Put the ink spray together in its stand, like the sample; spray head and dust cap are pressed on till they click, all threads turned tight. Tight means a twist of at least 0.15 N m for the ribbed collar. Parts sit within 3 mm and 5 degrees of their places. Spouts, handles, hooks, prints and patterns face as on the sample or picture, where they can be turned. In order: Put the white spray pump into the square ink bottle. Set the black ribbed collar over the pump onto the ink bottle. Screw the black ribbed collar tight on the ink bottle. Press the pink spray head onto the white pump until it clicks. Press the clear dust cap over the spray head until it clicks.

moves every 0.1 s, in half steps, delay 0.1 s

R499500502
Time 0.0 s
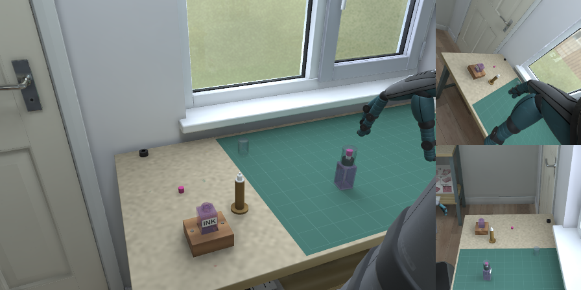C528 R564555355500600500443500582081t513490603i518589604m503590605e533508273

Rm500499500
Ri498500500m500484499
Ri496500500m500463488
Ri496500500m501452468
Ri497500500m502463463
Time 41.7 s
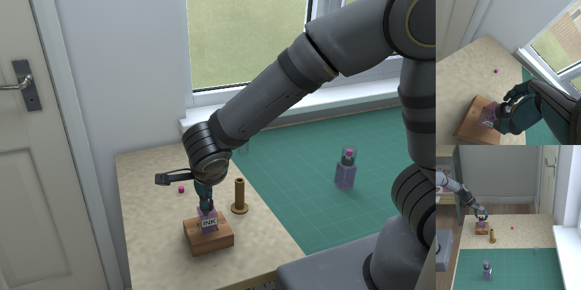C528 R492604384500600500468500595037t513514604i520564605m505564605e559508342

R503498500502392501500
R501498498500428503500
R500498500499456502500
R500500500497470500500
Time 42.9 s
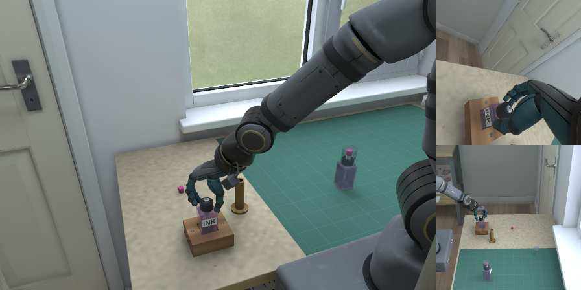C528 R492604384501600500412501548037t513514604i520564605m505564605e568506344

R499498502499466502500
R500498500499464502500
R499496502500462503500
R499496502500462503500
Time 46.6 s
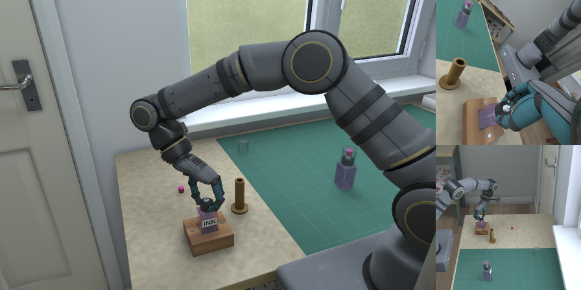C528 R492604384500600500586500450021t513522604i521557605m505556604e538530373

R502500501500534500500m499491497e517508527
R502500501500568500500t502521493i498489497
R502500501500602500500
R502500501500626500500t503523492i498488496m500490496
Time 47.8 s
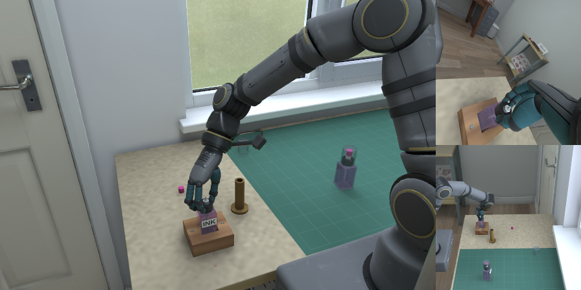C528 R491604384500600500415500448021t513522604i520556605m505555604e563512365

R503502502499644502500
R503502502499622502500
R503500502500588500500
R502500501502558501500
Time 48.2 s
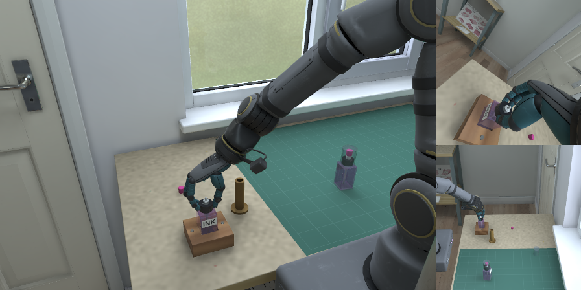C528 R492604384500600499401500511021t512522604i520556605m505555604e567507350

R500500500502540501500
R500500500500534500500
R502500501500534500500
R502500501500534500500
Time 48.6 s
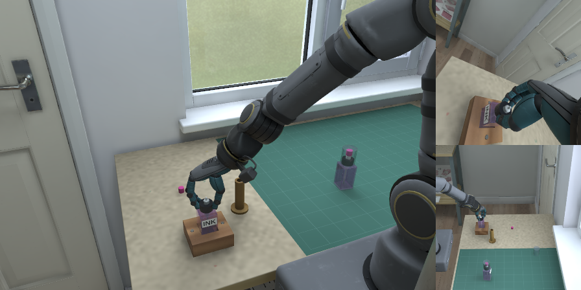C528 R492604384500600500404500530021t512522604i520556605m505555604e568506347

R502502501500534500500
R502500501500532500500
R500500500498532499500
R500500500498530499500
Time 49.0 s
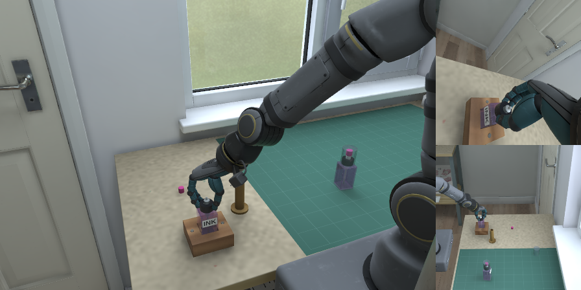C528 R492604384500600500413500549021t512522604i520556605m505555604e568506344

R500500500500530500500
R502500501500528500500
R500500503500528500500
R500500503500528500500
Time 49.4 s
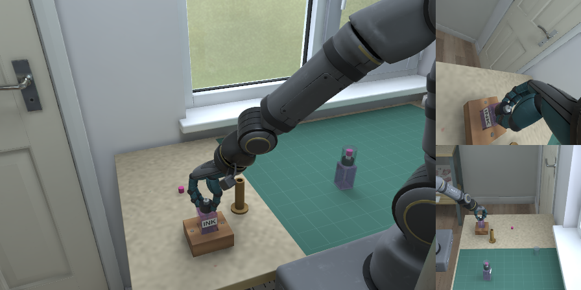C528 R492604384500600499420500560021t512522604i520556605m505555604e568506344

R500500503500528500500
R500500503500528500500
R500500503500528500500
R500500503500528500500
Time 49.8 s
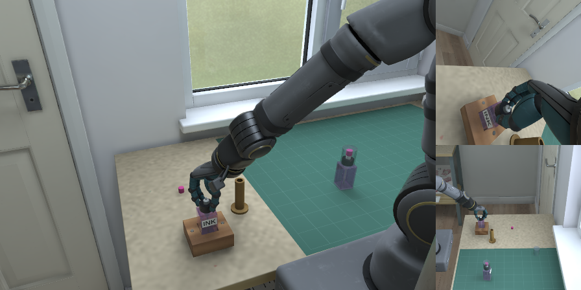C528 R492604384500600500432500573021t512522604i520556605m505555604e567506344

R502500501500548500500
R502500501500584500500
R499500502502618501500e439514512
R499500502502636501500
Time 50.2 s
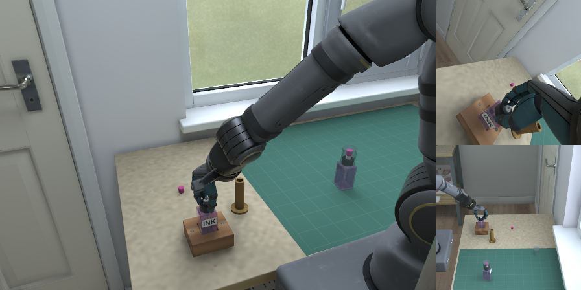C528 R492605384500600499474501597021t512522604i520556605m505555604e562507345

R500498500502644501500
R503500500500646500500
R504500498500646500500
R502500497498646499500
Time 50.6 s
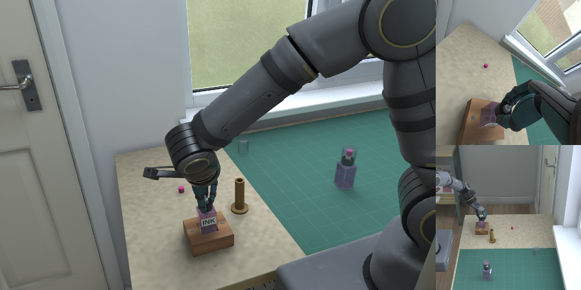C528 R492604384499600500554500584021t512522604i520556605m505555604e547513349

R501500498498644499500
R501500498498644499500
R502500501498644499500
R502500501498644499500
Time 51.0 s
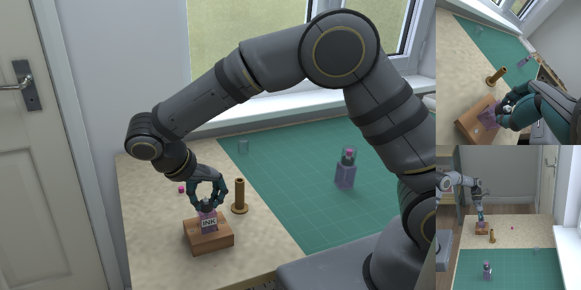C528 R492605384500600500596500526021t513522604i520556605m505555604e535523355

R502500501498630499500t502512497i499494499m500495499e466540520
R503502500498606499500t499500500i500499500m500499500e463532486
R500500500500572500500t500499500i500501500m500501500e468522466
R500500500502540501500t500499500i500502500m500502500
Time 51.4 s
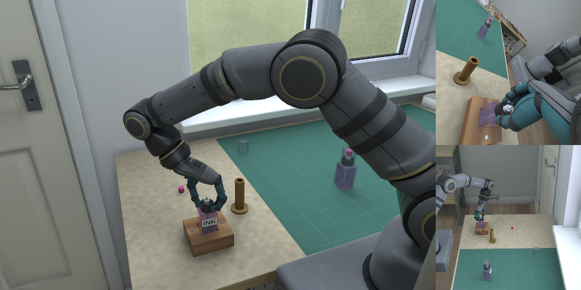C528 R492605384501600500593499462024t512520605i520557605m505556605e529528355

Rt500499500m500503500
Rt500498500i500503500m500503500
R502498501t501493500i500506500m500506500
Rt501494500
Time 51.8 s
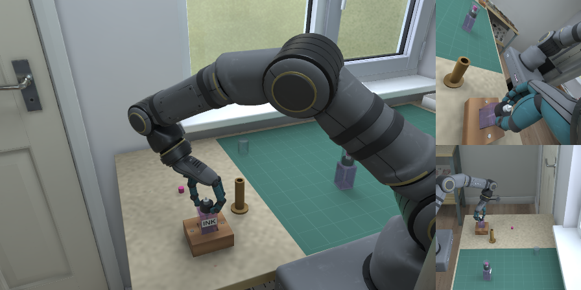C528 R492605384500600501589500455030t512518605i520561605m505560605e528529353

Rt500496500
Rt500499500i500501500
R502500501e491506486
Re481512469
Re475518457
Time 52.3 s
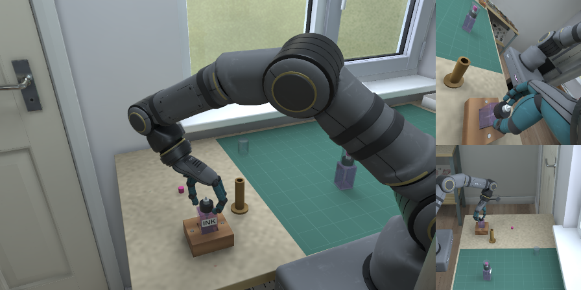C528 R492605384500600500590500455037t513514605i520564605m505564605e527530351

Re471524452
Rm501501500e471528452
Re471532452
Re471538452
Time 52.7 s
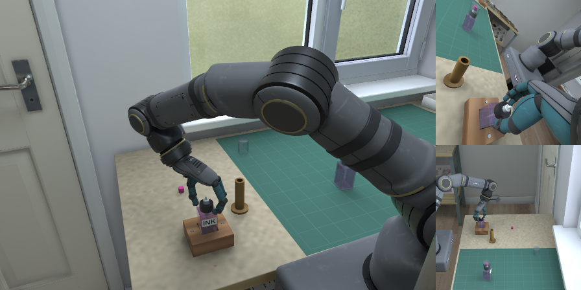C528 R492605384500600500590500455037t513514605i520564605m505564605e522534343

Re470544453
R502498501500494500500e475540459
R500498500500474500500
R502498501500448500500
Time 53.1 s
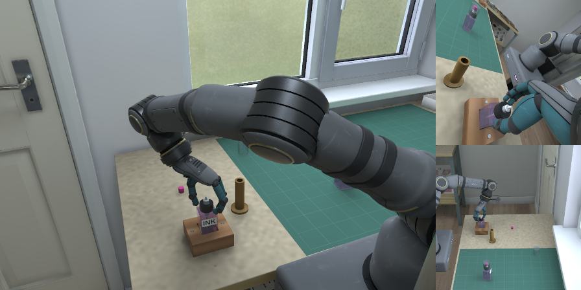C528 R492605384500600501590500457038t513514605i520564605m506564605e519540336

R502500501500412500500
R502500501500382500500
R500500500500364500500
R502498501500358500500
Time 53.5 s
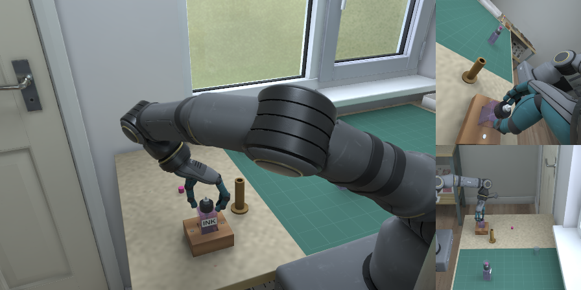C528 R492605384499600500600501506038t513514605i520564605m506564605e523535326

R502498501501356498500e575436431
R502498501501356498500
R502500501501354498500e600416482
R502500501501354498500
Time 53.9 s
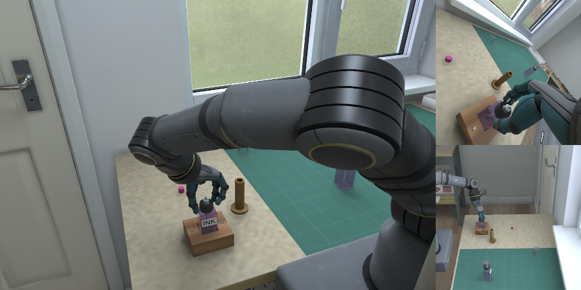C528 R492604384500600500564500577038t513514605i520564605m506565605e536524318

R500500500500354500500
R500502497500356500500
R500502497499356502500
R501504496500368500500
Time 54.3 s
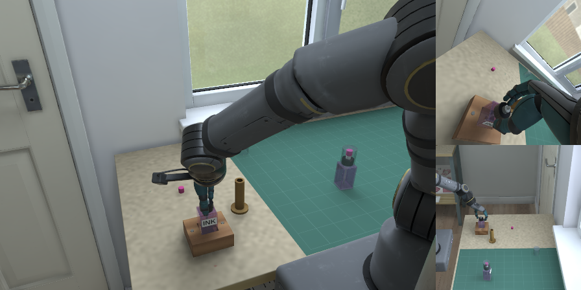C528 R492604384500600500475500597038t513514605i520564605m506565605e554511325

R501504496499400502500
R500502497500436500500
R499500502500460500500
R500498503500470500500
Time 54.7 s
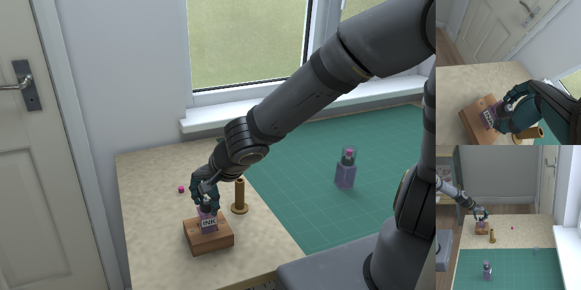C528 R492605384500600500435500576038t513514605i520564605m506565605e563507336

R500498503499474502500
R502498501499474502500
R502500501499474502500
R502500501500472500500
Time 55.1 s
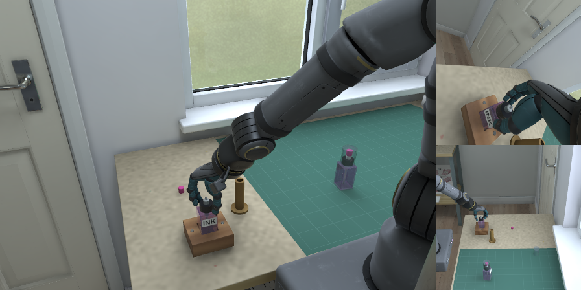C528 R492605384500600500424500565038t513514605i520564605m506565605e565506340

R502498501500472500500
R500498503500472500500
R500498503498470499500e506502512
R500498503498468499500
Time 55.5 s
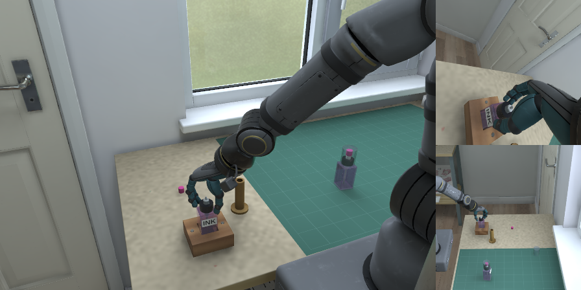C528 R492605384500600500415500553038t513514605i520564605m506565605e568507343

R500496503500466500500
R500502500499464502500
R499498502500464503500
R499498502500466503500
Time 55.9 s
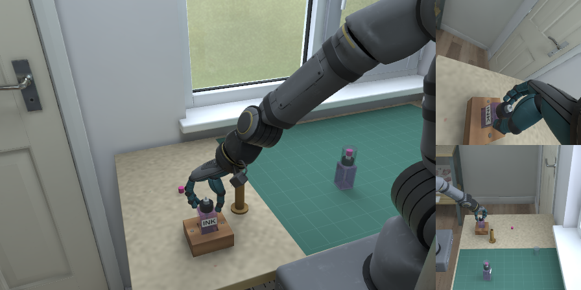C528 R492605384501600500407501536038t513514605i520564605m506565605e566507344

R499498502500466503500
R500498503500466500500
R502498501500456500500
R502500501500424500500e466510527
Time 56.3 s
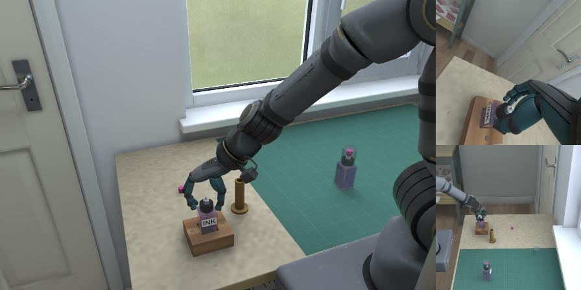C528 R492605384500600500401500513038t513514605i520564605m506565605e564507345

R502500501500392500500
R500500503500368500500
R503500502500366500500t500504500i500496500m500497500
R503500502497386500500t500505500i500495500m500495500
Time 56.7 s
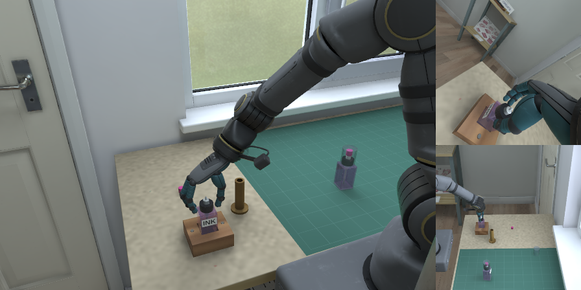C528 R492605384500600501414501449037t513515605i520564605m506564605e554511352

R504500501497416500500t500505500i500494500
R504498501497452500500t500505500i500494500m500495500
R503498500t500505500i500494500m500496500
Ri500494500m500495500
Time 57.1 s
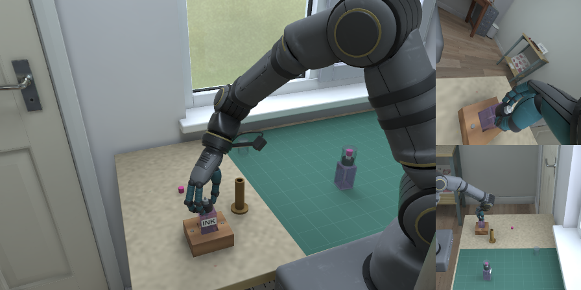C528 R492605384500600500438500422026t513520605i520557606m506559605e548515357

R502498501500498500500t500500499i500498500m500498500
Rt500508498i499496499m499498499
Rt501518495i499493498m499494498
R500500500500506500500t503526491i498489496m499490496
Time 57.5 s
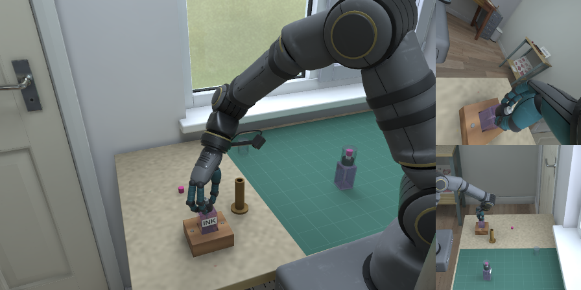C528 R492605384500600500439500421022t513521604i520555606m505557605e548515357

R500500500500524500500i498488496
R500500500500544500500i498487496m500488495
R502500501500560500500t502523492
R502500501500566500500
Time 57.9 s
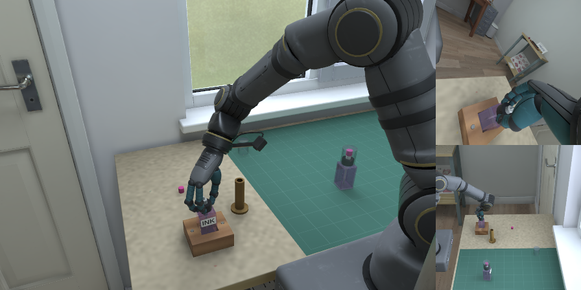C528 R492605384500600500425500434020t513523604i521554605m505557605e551513355

R502500501500570500500
R502500501500570500500
R502500501500572500500
R502498501500572500500
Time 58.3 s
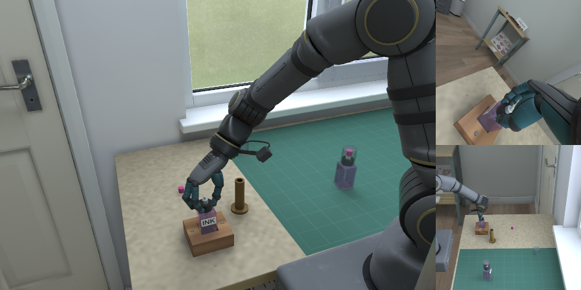C528 R492605384500600500405500469020t513523604i521553605m506557605e558509350

R502498501500572500500
R502498501500570500500
R502500501500570500500
R502500501500568500500
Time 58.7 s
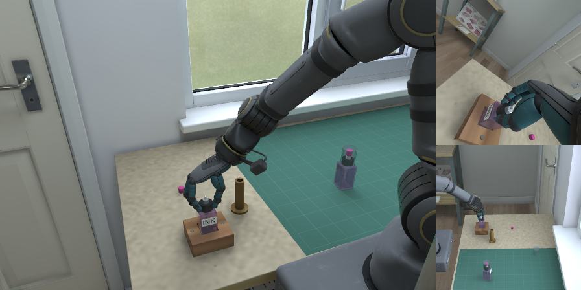C528 R492605384500600500400500505020t512523604i521553605m506557605e564507346

R502500501500558500500
R502500501500548500500
R502500501500540500500
R500500503500536500500
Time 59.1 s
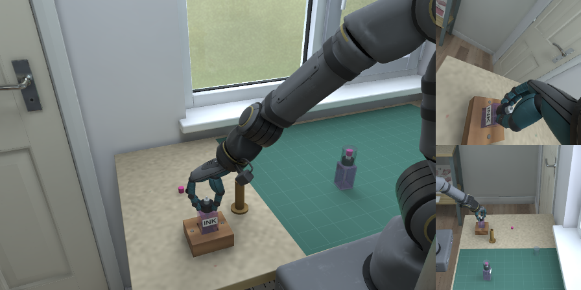C528 R492605384500600500407500537020t512523604i521553605m506557605e567506344

R500500503500534500500
R500500503500530500500
R502500501500530500500e492500484
R502500501500530500500
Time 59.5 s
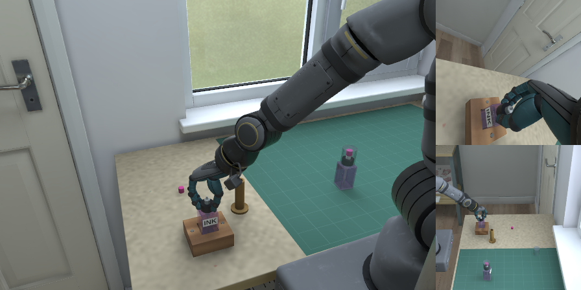C528 R492605384500600499415500553020t512523604i521553605m506557605e567506343

R500500503500530500500
R500500503500542500500
R500500503501554498500
R500498503503566500500
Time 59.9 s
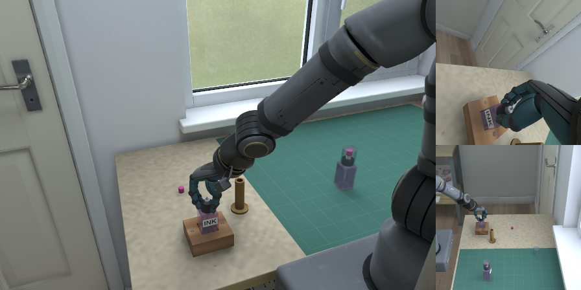C528 R492605384500600499430501571020t513523604i521553605m506557605e564507338

R500498503503570500500
R503498502502572501500
R502500501500572500500
R502500501500572500500
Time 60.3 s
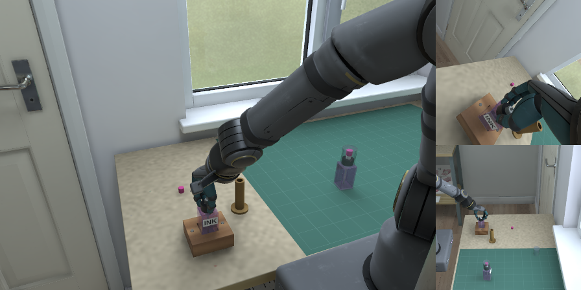C528 R492605384500600500459500591020t512523604i521553605m506557605e556510326

R502500501500572500500
R500500500500572500500
R500500500500572500500
R501500498498572499500
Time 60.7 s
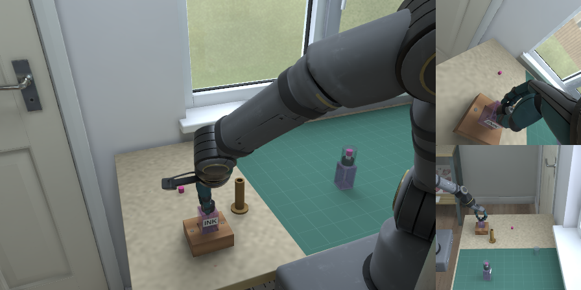C528 R492605384500600501505499600020t512523604i521553605m506557605e548515320

R503500500497570500500
R503500500499570502500
R502500501500570500500
R500502500500570500500t504523492
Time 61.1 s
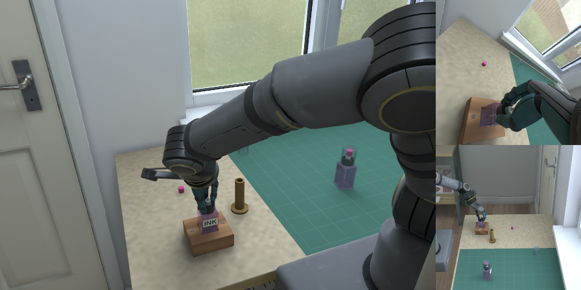C528 R492605384499600501544500590020t513523604i521553605m506557605e539521318

R500502500498570499500
R502500501498572499500
R502500501498572499500
R502500501500572500500
